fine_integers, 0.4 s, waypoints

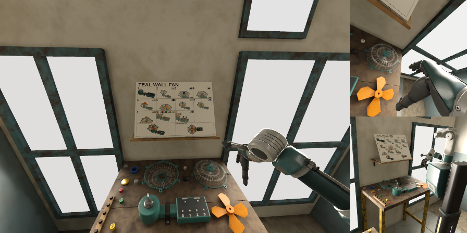R 531 -146 235, 0 -4 -100, 100 -1 0, 96, tips 15 -12 123, 21 106 124, 4 106 125, -13 107 122, -28 104 102. Base. Head 17 22. Camera 80 18 618, 90 27 -34, 28 -96 1
53138,-14576,23496,22142,21825,-446,9600,1497,-1205,12306,2110,10566,12424,397,10634,12532,-1253,10670,12162,-2811,10438,10222,0,0,0,2889,3924

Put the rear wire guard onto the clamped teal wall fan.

53002,-14580,15322,22088,21809,-447,9600,1492,-1200,12307,2112,10562,12425,393,10631,12533,-1256,10666,12164,-2813,10435,10224,-24,-13,1,2889,3929
